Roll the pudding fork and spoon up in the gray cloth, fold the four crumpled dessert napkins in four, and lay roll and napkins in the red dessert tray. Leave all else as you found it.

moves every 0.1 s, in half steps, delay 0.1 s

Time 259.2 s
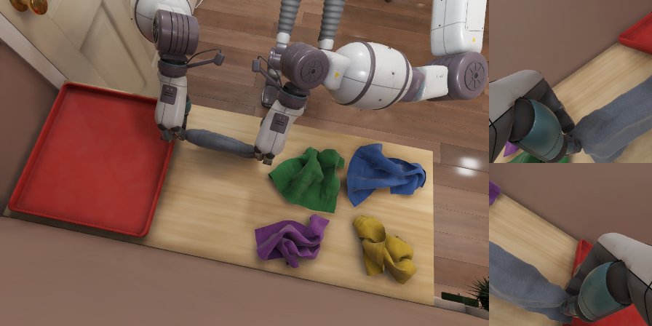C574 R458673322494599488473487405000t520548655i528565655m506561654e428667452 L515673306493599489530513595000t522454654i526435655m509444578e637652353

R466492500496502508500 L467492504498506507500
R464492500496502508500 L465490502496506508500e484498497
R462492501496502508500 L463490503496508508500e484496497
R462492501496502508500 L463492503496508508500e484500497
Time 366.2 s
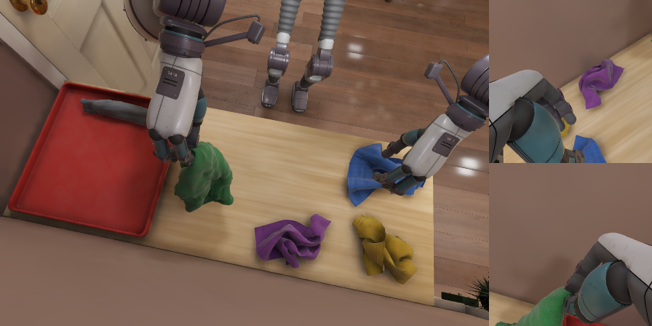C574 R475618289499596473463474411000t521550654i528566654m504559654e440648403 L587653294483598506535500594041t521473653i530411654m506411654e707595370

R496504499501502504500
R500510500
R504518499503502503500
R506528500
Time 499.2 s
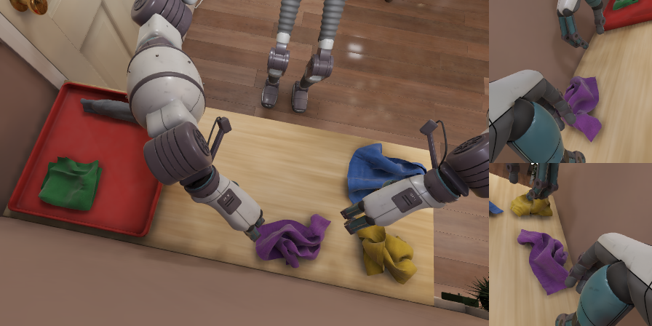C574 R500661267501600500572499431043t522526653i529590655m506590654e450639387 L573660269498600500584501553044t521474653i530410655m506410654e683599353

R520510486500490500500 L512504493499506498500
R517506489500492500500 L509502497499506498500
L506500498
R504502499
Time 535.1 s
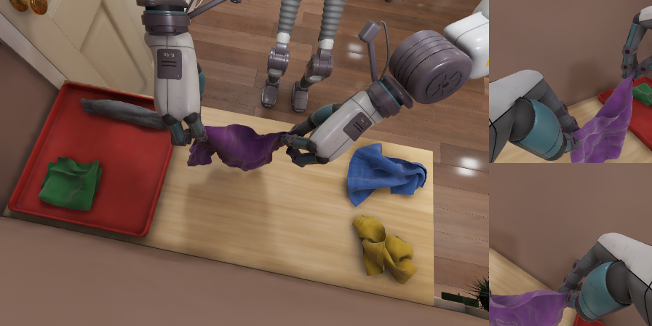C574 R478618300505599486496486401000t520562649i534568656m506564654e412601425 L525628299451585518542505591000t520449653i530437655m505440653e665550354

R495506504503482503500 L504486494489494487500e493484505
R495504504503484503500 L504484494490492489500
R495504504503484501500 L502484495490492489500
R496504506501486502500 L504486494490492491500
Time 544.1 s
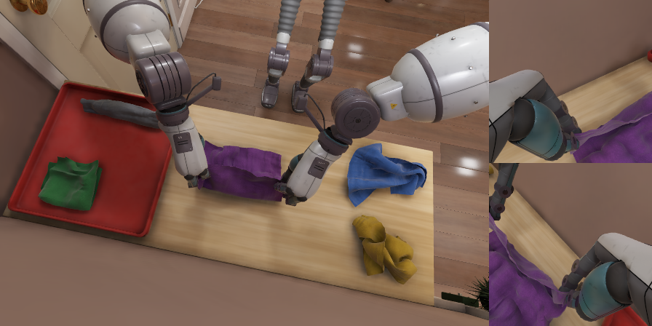C574 R474668295500600496518496402000t520562649i534568656m506564654e414616424 L528670285472596498528510596000t520449653i530437655m505440653e650572343

R503512531494504500500 L502514529483500506500
R505514530494504500500 L502512529485500506500
R505516530496504499500 L504514528486500503500
R502514529495502498500 L503512526484500504500
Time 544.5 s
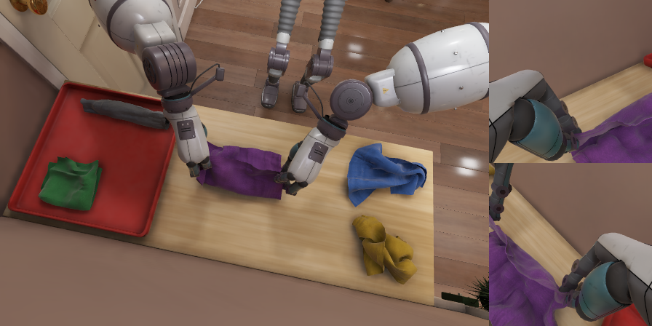C574 R475670302500600491516491402000t520562649i534568656m506564654e411616431 L528672291469594488527521594000t520450653i530437655m505440653e655578343

R501512527495502498500 L502512523487500505500
R502512523496502499500 L501512521489500504500
R504510518497502499500 L500508517491500503500e509520501
R501508515497502499500 L501506515492500503500e504514501
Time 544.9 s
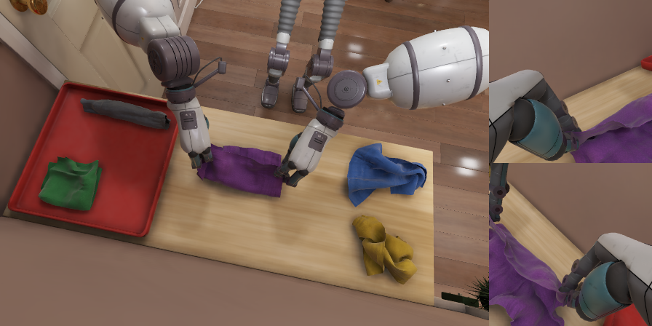C574 R475673307501599487514487402000t520562649i534568656m506564654e409617437 L528674295467592479526531592000t520450653i530438655m505440653e658586343

hold
hold
hold
L500500500
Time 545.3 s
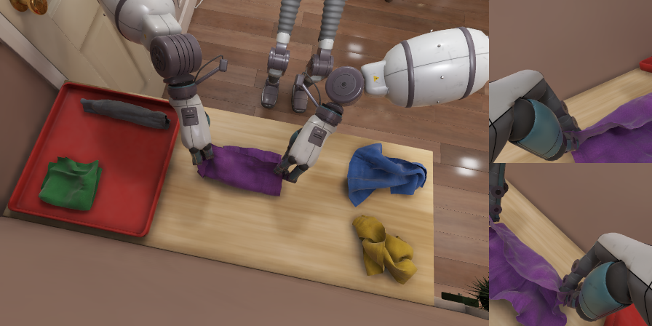C574 R475674309502599486514486402000t520562649i534568656m506564654e408617439 L528675297466591476526534590000t520450653i530438655m505440653e659587343

hold
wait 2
R501506504 L501506502498500501500
R500512506 L502510506496500501500
R499518509 L502516510496500501500
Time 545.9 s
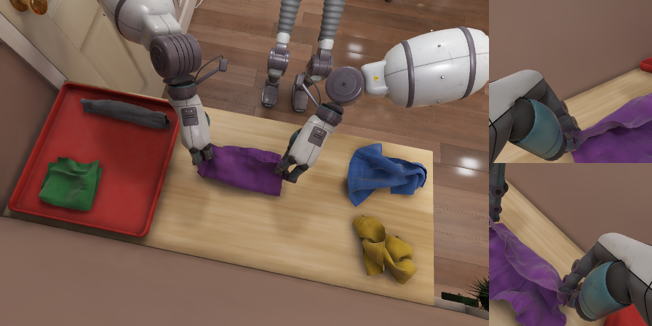C574 R475674309502599486514486402000t520562649i534568656m506564654e408617439 L528675297466591476526534590000t520450653i530438655m505440653e659588343

R500518511 L502516510496500501500
R500522513 L500520513496500501500
R500524513 L501520515494500500500
R498526513 L501522515494500500500e502518499
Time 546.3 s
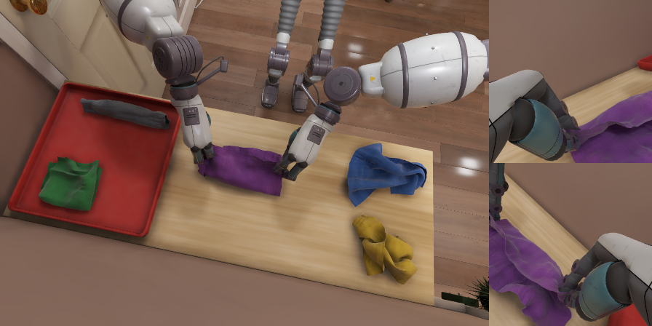C574 R476678311501599486514486402000t520562649i534568656m506564654e408618441 L529678299465590473526537589000t520450653i530438655m505440653e659592343

R498524513 L501522515494502502500e500518500
R498522513 L502520512494502502500
R500522513e499498504 L502520512494500502500
R502518510 L502518510
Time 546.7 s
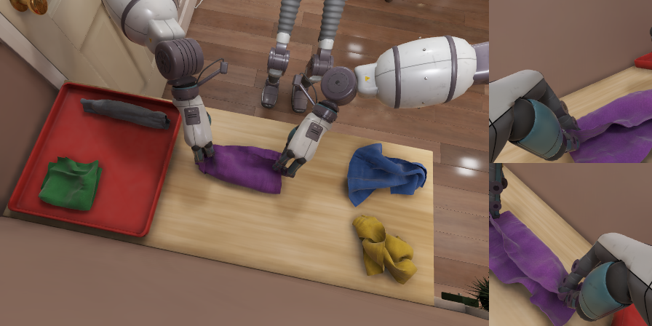C574 R475683314502599486514486402000t520562649i534568656m506564654e408619443 L529683302464588470526541588000t520450653i530438655m505440653e659596343

R501514508 L501514508498500501500
L501506504
hold
hold
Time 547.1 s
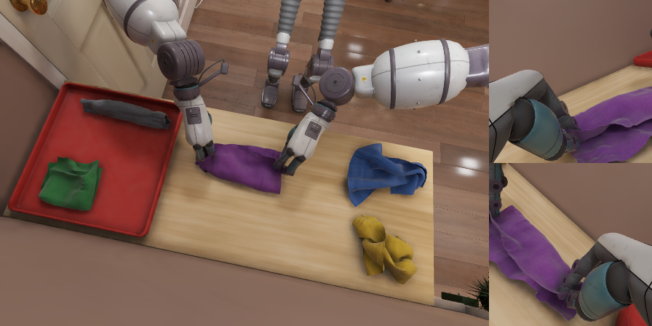C574 R475686315502599486514486402000t520562649i534568656m506564654e407619444 L529685303464588468526542587000t520450653i530438655m505440653e660600343

hold
Lt505465484i498525488m501507496
Rt504508496i495485493m500498497 Lt504477489i498515493m501501498
Rt502484503i497504498m500508499 Lt502499497i500494500m501487501
Rt501468505i496518499m499522501 Lt502515500i500483500m500479502
Rt503465505i497519499m500521502 Lt503518501i501480501m500480502
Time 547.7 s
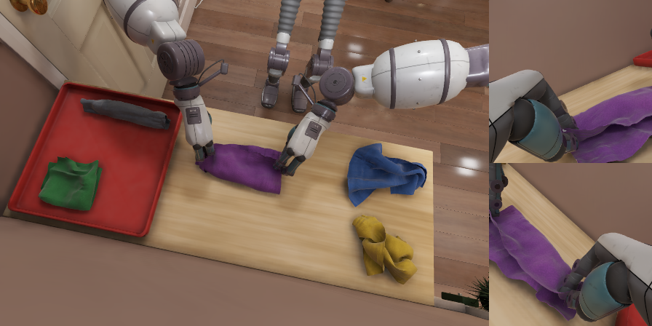C574 R475686315502599486514486402000t519563648i533569655m506566654e408619444 L529685303464588468526542587000t519450652i528436655m506437653e660599343

Rt502468503i497518499m500517501 Lt502519502i501482499
Rt500488501i499507500 Lt500508500i500493499m500495500
Rt500497500 Lt500501500i500499499m500499500
hold
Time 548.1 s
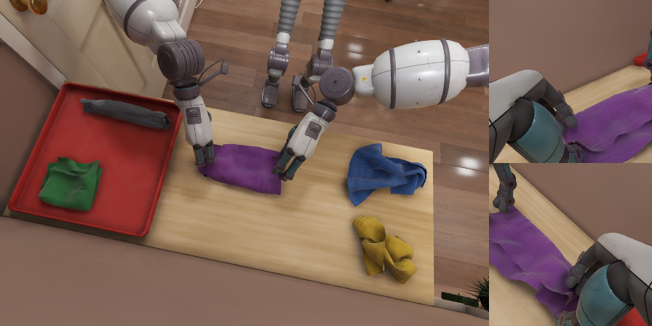C574 R475686315502599486514486402042t522526653i529590654m506587655e408619444 L529685303464588468526542587031t522468653i530416654m506417655e660599343

Rt500502500
Ri500499500
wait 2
R500496500 L502500506
R500490500 L502498512
R500486500 L504496516
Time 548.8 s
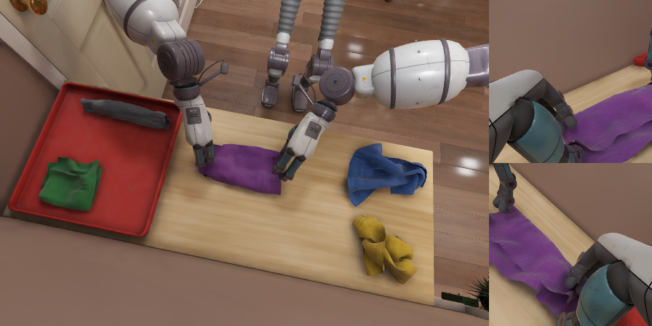C574 R475685315502599486514486402040t522527653i529588654m506588654e407619444 L529685304464588468526542587029t522466653i530417654m506417655e660600343

R501484502 L502494518
R499482503 L502494518
R498478501502500499500 L504494518e504492501
R496476499502498499500 L507486512e504482501
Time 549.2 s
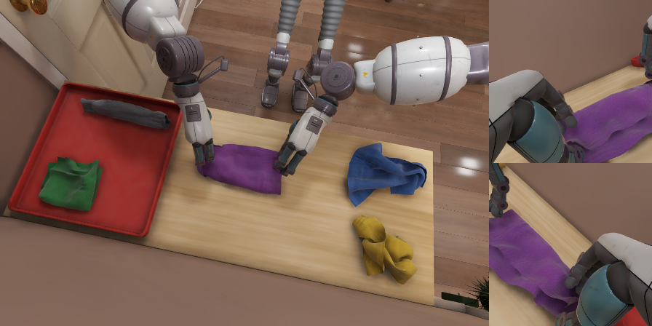C574 R475682316502599486514486402040t522527653i529588654m506588654e407618444 L530684307464588468526542587029t522466653i530417654m506417655e661600344

R496474499502496499500 L508478510503500497500
R494470500503494501500 L510466509507498495500
R492466501504492501500 L512456509509498495500
R491462499504490501500 L514450508510498492500e508438504
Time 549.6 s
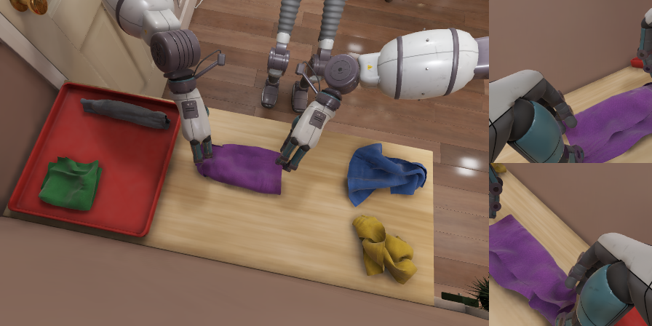C574 R474677316502599488516487402040t522527653i529588654m506588654e407616445 L532680309465589470526540588029t522466653i530417654m506417655e662595344

R490462497504488501500 L514446503512498491500e504428505
R490466497506488500500 L512444504514500491500e507432508
R490470497506488500500 L514450503512500491500e510436509
R493476498504490501500 L513458502511498494500
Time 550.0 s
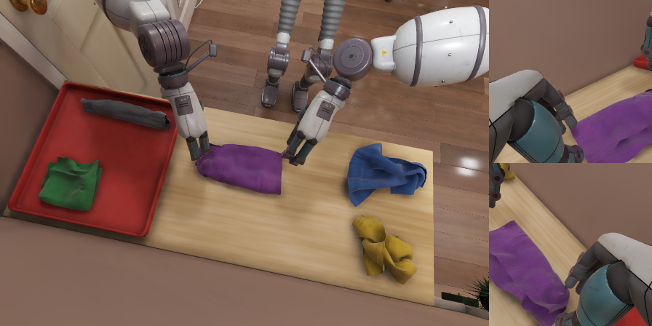C574 R472670315502600491523491403040t522527653i529588654m506588654e406612444 L535670311470592476527532591029t522466653i530417654m506417655e664583345

R496480499503492501500 L510470503509498495500
R496484499 L503478501
L501494502
hold
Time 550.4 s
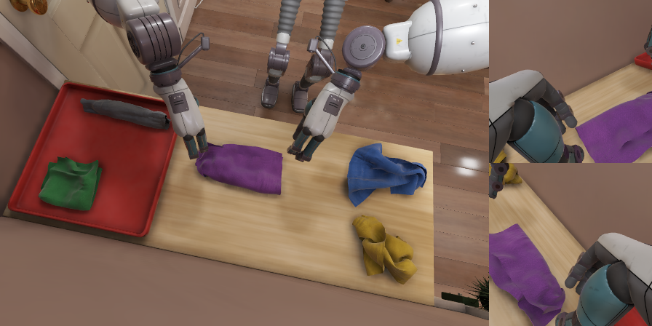C574 R471665315502600493529493405040t522527653i529588654m506588654e406611444 L537663312473594481527526593029t522466653i530417654m506417655e665575346

hold
hold
hold
R508500497502506499500t500501500i500499500m500499500e503494490 L515498501t499504500i500496501m500497500
R513498495503514501500 L530494502501500497500t499505500m500496500
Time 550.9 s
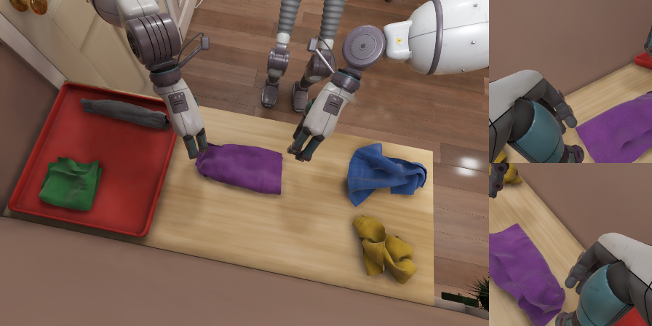C574 R471666315502600493529493404040t522527653i529588654m506588654e406611444 L537663312473595481527526593029t522466653i530417654m506417655e665575346

R521494492503518501500 L545492501503500497500i500496500m500496500
R523496494503520501500 L552492502504498494500t500502500e539478520
R525494493502524499500 L556490503504498494500e545472524
R527494492502526499500 L559486504504500494500e546476528
